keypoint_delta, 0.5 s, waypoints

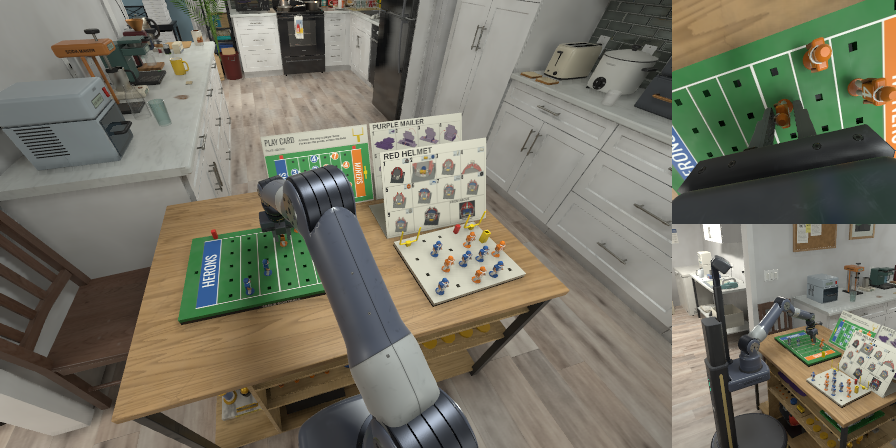R -176 663 635, -4 98 18, 97 0 24, 28. Base. Head -14 44. Camera 726, 0 69 72, 100 0 0

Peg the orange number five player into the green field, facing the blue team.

R500469499495501500504501502
